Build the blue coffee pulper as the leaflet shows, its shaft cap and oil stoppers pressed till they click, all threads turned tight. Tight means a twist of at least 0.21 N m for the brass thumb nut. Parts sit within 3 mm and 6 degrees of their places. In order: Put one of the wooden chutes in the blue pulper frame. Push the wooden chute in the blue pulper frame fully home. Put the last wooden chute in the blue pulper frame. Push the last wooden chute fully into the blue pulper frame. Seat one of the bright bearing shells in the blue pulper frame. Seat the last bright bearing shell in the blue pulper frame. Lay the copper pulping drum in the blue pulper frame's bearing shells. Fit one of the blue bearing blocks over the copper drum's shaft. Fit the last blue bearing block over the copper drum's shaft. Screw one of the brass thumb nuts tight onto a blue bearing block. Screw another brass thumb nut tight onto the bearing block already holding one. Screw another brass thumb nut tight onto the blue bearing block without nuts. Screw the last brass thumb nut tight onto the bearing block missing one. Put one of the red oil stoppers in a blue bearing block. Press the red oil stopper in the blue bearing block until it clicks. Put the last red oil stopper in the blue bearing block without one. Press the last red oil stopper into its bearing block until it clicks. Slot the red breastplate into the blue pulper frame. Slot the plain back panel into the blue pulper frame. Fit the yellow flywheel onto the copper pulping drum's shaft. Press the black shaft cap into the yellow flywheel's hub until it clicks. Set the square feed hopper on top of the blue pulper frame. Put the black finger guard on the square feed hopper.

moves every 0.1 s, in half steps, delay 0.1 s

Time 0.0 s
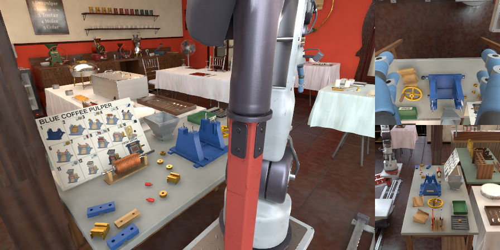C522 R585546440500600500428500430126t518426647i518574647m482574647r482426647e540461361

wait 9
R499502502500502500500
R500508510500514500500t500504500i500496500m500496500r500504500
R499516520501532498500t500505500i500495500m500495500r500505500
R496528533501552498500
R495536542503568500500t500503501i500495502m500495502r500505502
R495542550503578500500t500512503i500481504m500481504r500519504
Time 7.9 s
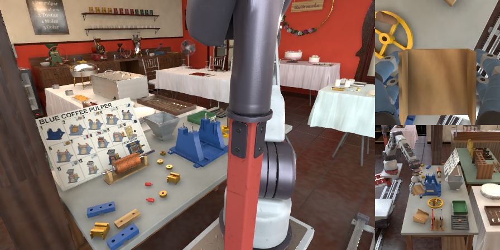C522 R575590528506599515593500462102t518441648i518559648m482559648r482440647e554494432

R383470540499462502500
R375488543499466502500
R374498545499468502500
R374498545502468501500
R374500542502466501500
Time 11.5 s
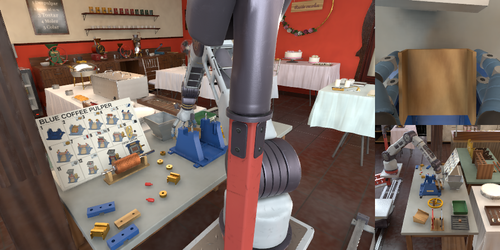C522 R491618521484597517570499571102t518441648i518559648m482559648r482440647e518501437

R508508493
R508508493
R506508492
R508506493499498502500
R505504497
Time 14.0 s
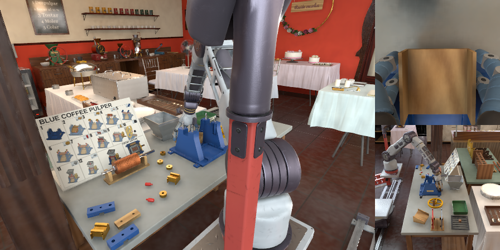C522 R493622519484597516571500571106t518439647i518561647m482561647r482438647e519501438

R500456500t500496500i500503501m500504501r500496501
R500470500t500497500i500502501
Rt500497500i500501500m500502500r500498500
Rt500499499i500501499
Rt500499499m500501499
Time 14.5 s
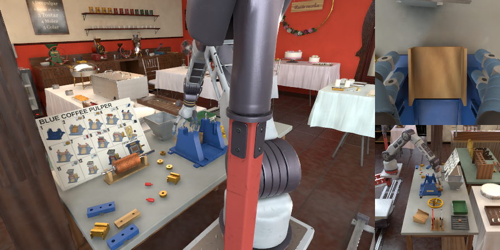C522 R493613519483597516570500571113t518435648i518564648m482565648r482434648e520497434

Ri500502499r500500499
R497500503t500504500i500499500m500500499r500501499
R495500506498500499500t500508500i500495500m500496499r500504499
R491502508497500497500t500511500i500491500m500492500r500507500
R491502508497500497500t500510500i500489500m500490500r500510500
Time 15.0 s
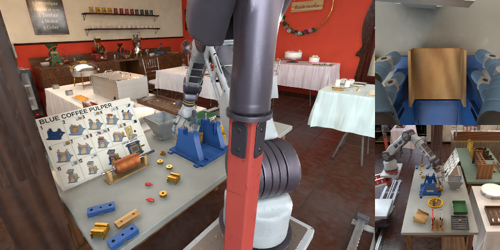C522 R492613520484597516570500571107t518440647i518563647m482563647r482437647e520497435

R490502510497500497500i500489500m500489500r500511500
R490502510497500497500t500504500i500489500m500489500r500512500
R490502510t500504500i500489500m500489500r500512500
R490500510498502499500t500505500i500489500m500489500r500512500
R490500510497502497500t500506500i500489500m500489500r500512500
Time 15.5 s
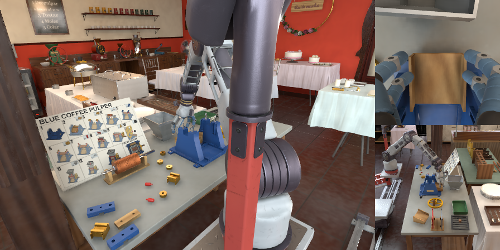C522 R490613522486598514570500571081t518450647i518546647m482547647r482453647e518500437

R491502511t500507500i500488500m500488500r500512500
R492512509t500508500i500488500m500488500r500512500
R494526508498500499500t500508500i500490500m500489500r500510500
R497540503t500509500i500495500m500495500r500505500
R504544495t500510500i500496500m500496500r500504500
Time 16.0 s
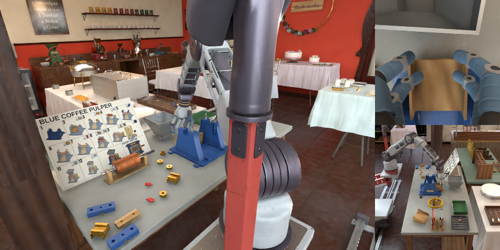C522 R488617525488599511571501571054t518461647i518531647m482531647r482470647e516504439

R512534489t500507500i500499500m500499500r500501500
R515520484t500504499i500491498m500490498r500509498
R519516479t500510497i500482495m500484495r500516495
R520510478t500515496i500477492m500480493r500520493
R519508479t500502501i500506501m500507502r500493502
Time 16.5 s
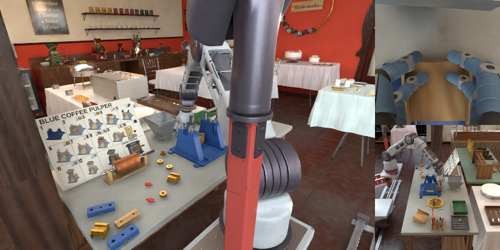C522 R491622522488599512571500571029t518473645i518518644m482518644r482482644e517505440

R519506479t500496502m500516505r500483505
R518506481m500524507r500477507
R519512479m500522505r500479505
R514514483500500500500m500520504r500481504
Rr500489502
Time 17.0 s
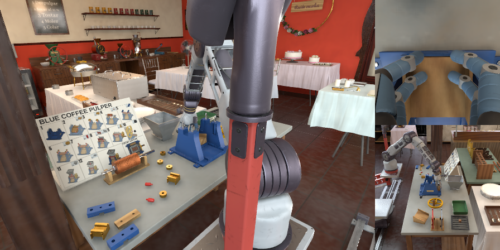C522 R495622518488598512571500571039t518472646i518527646m482525646r482474646e519502438

hold
R506514492m500515501r500489501
Rr500488501
R506510492m500516501
R504492495
R500468500r500487501
R497430507m500516501r500486501
R492400509m500503500r500498500
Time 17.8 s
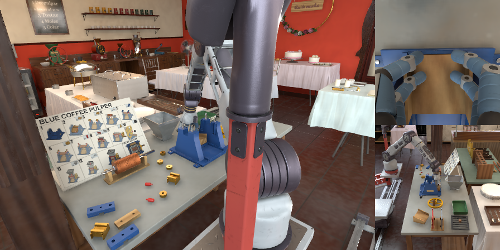C522 R495621517488599512571500571039t518472646i518528646m482528647r482473646e519500437

R495388506m500491499r500507499
R497396503m500488499r500509499
R500418500
R500442500
R500470500m500498500r500502500
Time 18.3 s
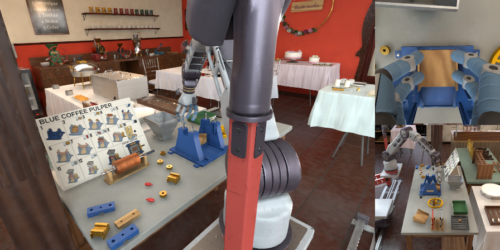C522 R495596518488598512571500571039t518472646i518528646m482530647r482470646e521491429

hold
Rm500499500
hold
hold
B500497500
B500489500
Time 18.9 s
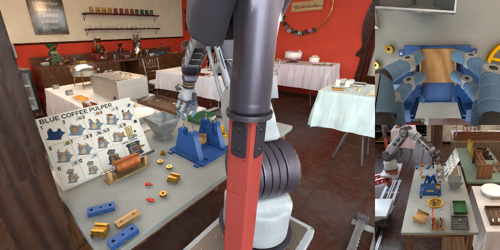C522 R495592518488599512571500571039t518472646i518528646m482528647r482472646e521490427

B500477500
B500464500
B500452500
B500443500
B500436501
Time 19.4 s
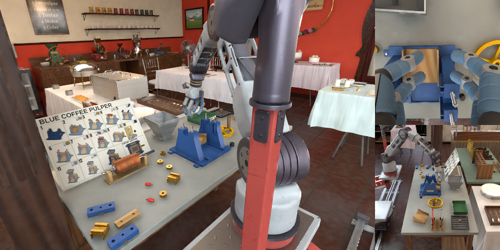C522 R506592529488599512571500571039t518472646i518528646m482528647r482472646e531490436

B500432501
B500430501
B500430500
B500433500
B500438500
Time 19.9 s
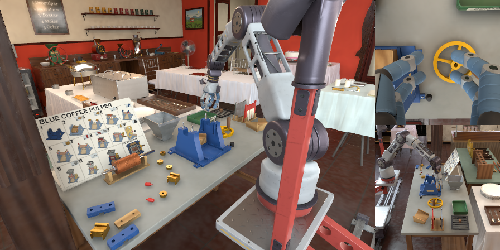C522 R530592553488599512571500571039t518472646i518528646m482528647r482472646e554490460

B500446500
B500455500
B500467500
B500479500
hold
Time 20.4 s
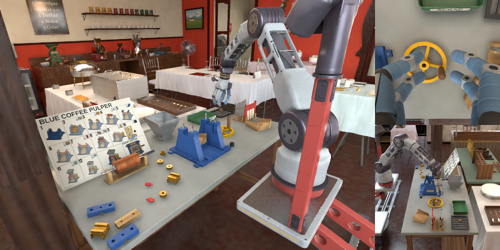C522 R547592569488599512571500571039t518472646i518528646m482528647r482472646e573490478

hold
hold
hold
hold
R522508502500504500500t500497500i500502500m500502500r500498500
R547518502500508500500t500494500i500506500m500506500r500494500
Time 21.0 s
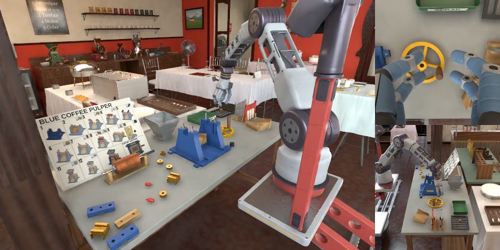C522 R547592570488599512571500571039t518472646i518528646m482528647r482472646e574490479

R579530504500512500500t500491500i500509500m500509500r500491500
R597538504500516500500t500490500i500511500m500511500r500489500
R614544505500520500500t500489500i500512500m500512500r500488500
R620548504500520500500t500488500i500512500m500512500r500488500
R623548507500520500500t500488500i500512500m500512500r500488500
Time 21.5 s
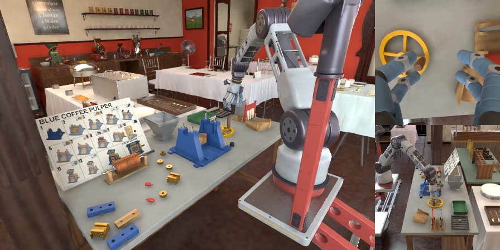C522 R567599571489598513578501562062t518461647i518539646m482539647r482461646e583490482

R621548505501520498500t500488500i500512500m500512500r500488500
R616544506501520498500t500489500i500512500m500512500r500488500
R604540504501518498500t500489500i500512500m500512500r500488500
R582532504500514500500t500488500i500512500m500512500r500488500
R557522502500510500500t500491500i500511500m500511500r500489500
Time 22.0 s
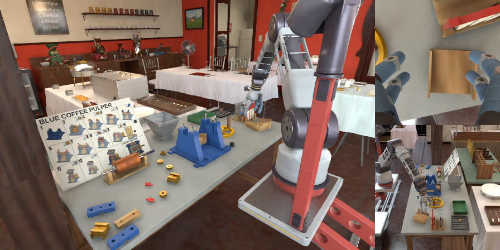C522 R596611573491598515588500548098t518443647i518557647m482557647r482443647e596495486

R530512501t500493500r500492500
R512504502i500504500
hold
hold
hold
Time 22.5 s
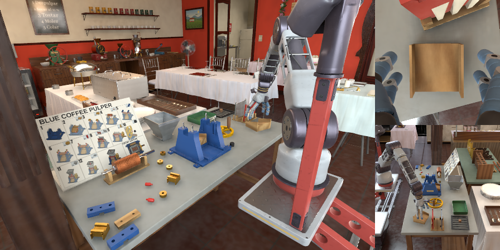C522 R604614573492598516590501544120t518432647i518568647m482568647r482432647e600497488

hold
R498514499
R498526496501502498500
R497536497
R497536500
R497540503
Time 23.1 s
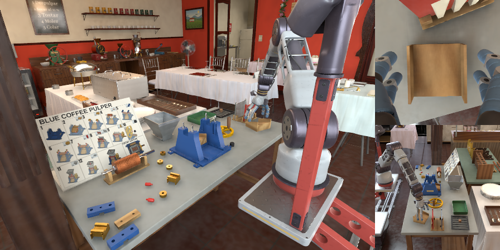C522 R604619573493598516590500543120t518432647i518568647m482568647r482432647e600498489

R498538506
R498534506
R496530505
R497518503
hold
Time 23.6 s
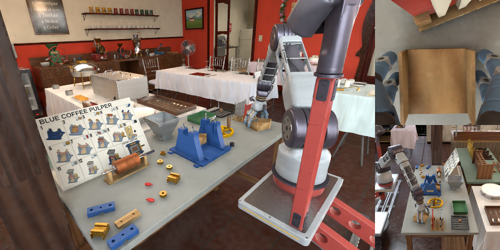C522 R603627574493598516590500543120t518432647i518568647m482568647r482432647e600503493

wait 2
Rt500504500i500497500m500498500r500503500
Rt500508500i500493500m500494500r500507500
Rt500511500i500490500m500491500r500510500
Rt500504500i500499500m500499500r500501500
Rt500502501i500493502m500494502r500506502
Rt500509502i500481503m500483503r500517503
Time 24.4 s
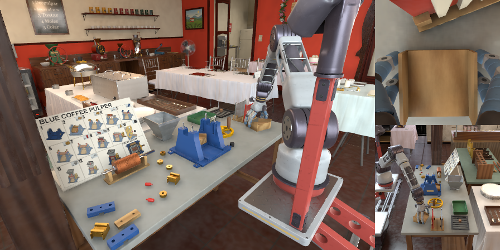C522 R603628574493598516590500543107t518440647i518562647m482562647r482438647e600504494

Rt500518502i500469502m500470502r500530502
Rt500518501i500472501m500473501
Rr500528501
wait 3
R498502499
hold
hold
R500478500
R500450500498496499500
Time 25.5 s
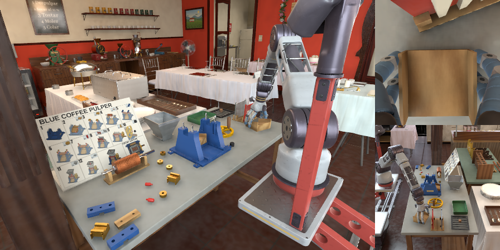C522 R603628574493598516590500543102t518441648i518559648m482559648r482441648e600504494

R500414503499482494500
R499392502499464492500
R499374502499446489500
R500370497496434486500
R496378486494426485500
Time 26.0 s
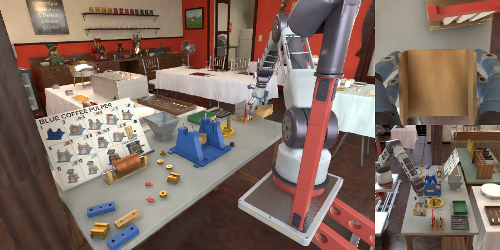C522 R603607574494599514578496562102t518441648i518559648m482559648r482441648e598494486

R488390467493422487500
R478418438493420487500
R468444412493420489500
R460472391492424491500
R457488381492426491500
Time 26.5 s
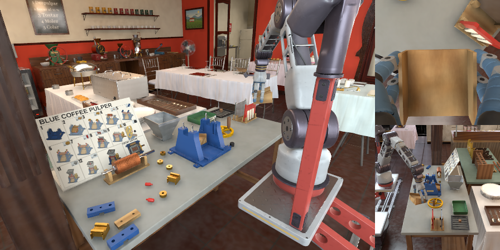C522 R598582560499600507515493599102t518441648i518559648m482559648r482441648e595482472

R455498377492428491500
R454498376491430492500
R450498377489430494500
R443498380489428494500
R435498386488426496500
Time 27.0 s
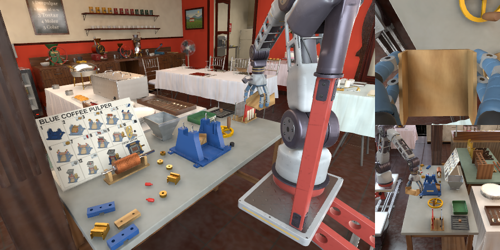C522 R588581532503600502460499591102t518441648i518559648m482559648r482441648e589470450

R429498391488426496500
R422498396487428497500
R414498400486428499500
R408500408486428499500
R402500411484428500500
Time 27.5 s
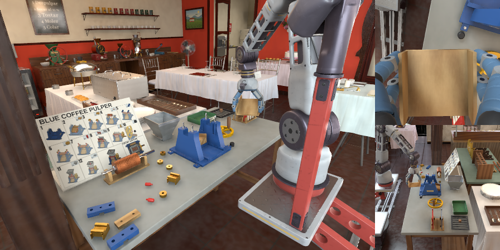C522 R568581502508600495410509543102t518441648i518559648m482559648r482441648e585464433

R398500416486430502500
R396502419485430503500
R401516425482426503500
R412534434481424505500
R435568453481424505500
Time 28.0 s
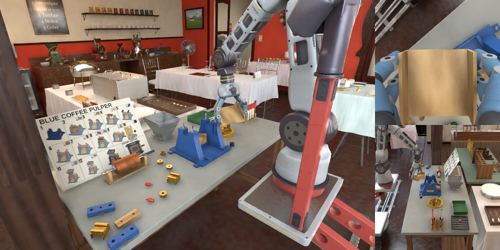C522 R544583481513598489403511480102t518441648i518559648m482559648r482441648e579463427

R460596470481426508500
R482614488484436507500
R494608495487452507500
R499588502492472504500
R500562500
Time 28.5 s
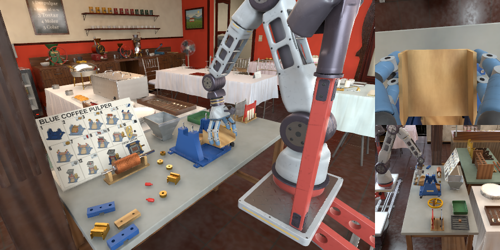C522 R536607475517597483427500431102t518441648i518559648m482559648r482441648e564470441

R500530500
R500510500
R500500500502500501500
hold
hold
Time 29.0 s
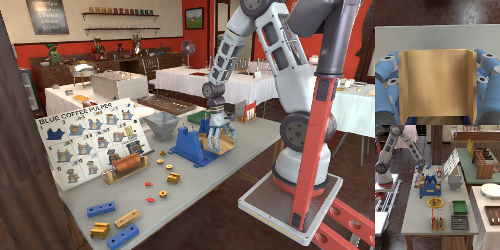C522 R536613475517597483429500430102t518441648i518559648m482559648r482441648e559473447

R497500503
R496504505
R494506508
R492508507
R492506507
R493506505
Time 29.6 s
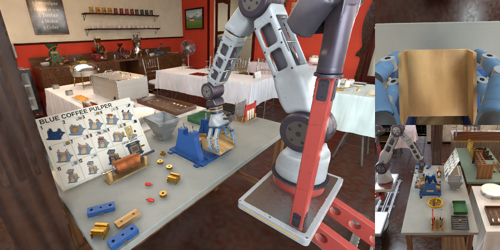C522 R536614476516597483429500430102t518441648i518559648m482559648r482441648e558474448

R492506507502500501500
R492508507
R492508507
R494508508
R492506507
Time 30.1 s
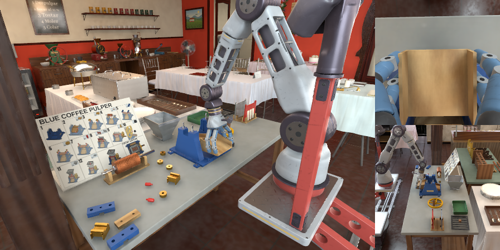C522 R534616478516597483429500430102t518441648i518559648m482559648r482441648e556476450

R492506507
R493506505
R495508506
R493508505
R492508507
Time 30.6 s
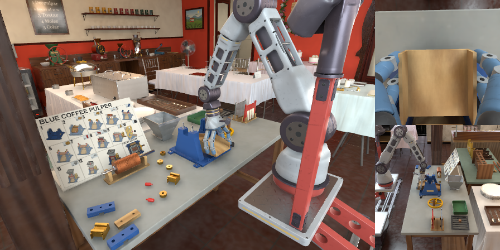C522 R532618480516597483429500430102t518441648i518559648m482559648r482441648e554477452

R492506507
R494506508
hold
R499502502
R500504500
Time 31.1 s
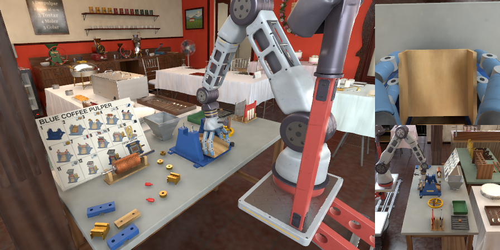C522 R530620481516597483429500430102t518441648i518559648m482559648r482441648e552479454

R500510500
R500512500
R500512500
R500512500
R500510500
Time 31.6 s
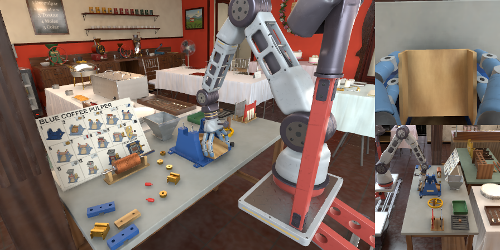C522 R530622481516597483429500430102t518441648i518559648m482559648r482441648e551480455

R500506500
R500500500
hold
R498500499
hold
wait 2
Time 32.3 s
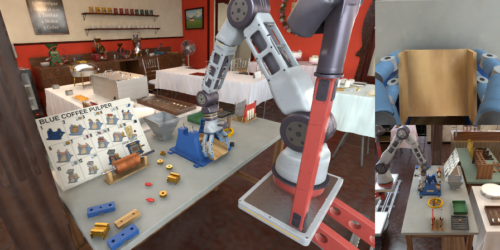C522 R530624481516597483429500430103t518441647i518560648m482559648r482441648e551481456

Rt500516501i500476501m500477501r500525501
Rt500507501i500489501m500490501r500511501
Rt500499500i500500501m500500501r500500501
R500496500i500501500m500501500r500499500
R500480500t500499500r500499500
R500460500i500501500m500501500
R500450500t500498500r500498500
R500454500t500497500i500502500m500503500r500497500
R500472500t500498500i500501500m500501500r500498500
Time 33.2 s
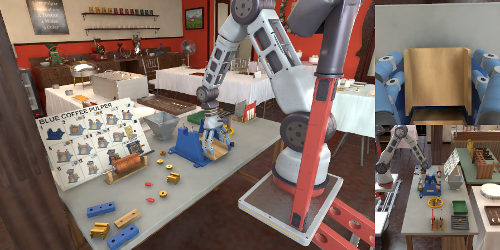C522 R530617481516597483429500430107t518439647i518562648m482562648r482438648e554477452

Rt500497500i500501500m500502500r500498500
Ri500502499m500502499r500499499
hold
Rt500499499i500502499r500499499
Rm500501499
hold
Ri500501500
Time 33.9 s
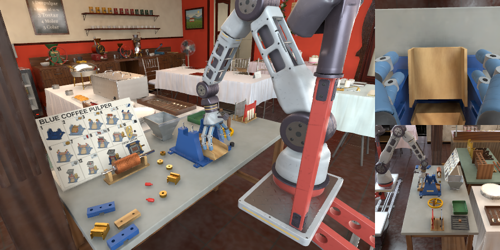C522 R530614481516597483429500430115t518434647i518565647m482565647r482435647e556476450

R502500501
hold
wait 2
R503500497502500501500t500503500i500499500m500499500r500501500
R506500492t500506500i500495500m500495500r500505500
R509500489503500503500t500509500i500492500m500492500r500508500
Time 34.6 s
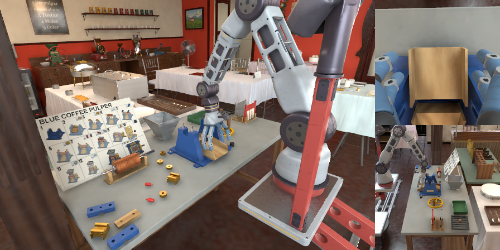C522 R530614481516597483429500430116t518434646i518566647m482566647r482435647e556476450

R508502491t500510500i500489500m500490500r500510500
R508500491503498503500t500508500i500489500m500489500r500511500
R508500491t500506500i500488500m500489500r500511500
R509500489503500503500t500505500i500489500m500489500r500511500
R508502491t500505500i500488500m500489500r500511500
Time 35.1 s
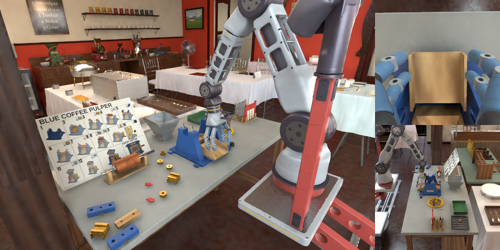C522 R532614479514598486429500429089t518447646i518552647m482552647r482448647e558474447

R509500489503500503500t500506500i500488500m500488500r500512500
R508504491t500508500i500488500m500488500r500512500
R508518493t500508500i500488500m500488500r500512500
R505534497t500509500i500490500m500489500r500510500
R500540500t500509500i500495500m500495500r500505500
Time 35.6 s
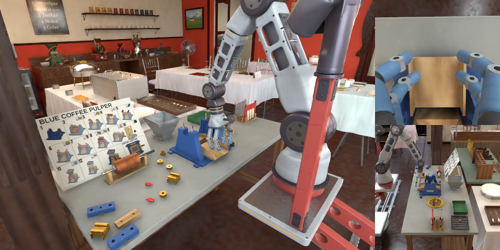C522 R534615477513598488429500429062t518457646i518535647m482535647r482465647e559473446

R492538507t500510500i500496500m500496500r500504500
R486526514i500499500m500499500r500501500
R482514519502500501500t500504499i500491498m500493498r500508498
R479510519t500510498i500482495m500486496r500514496
R481510518t500515496i500476492m500479493r500521493
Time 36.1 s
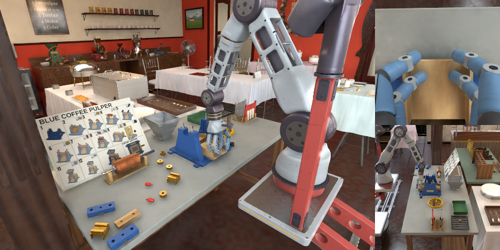C522 R532622479512599488429500429043t518469646i518528647m482525646r482475646e554477452

R481508518t500512497i500484495m500485495r500516495
R482506519t500496502i500514504m500515504r500485504
R481504521m500525507r500475507
R483504517i500518505m500530508r500470508
R487504513m500518504
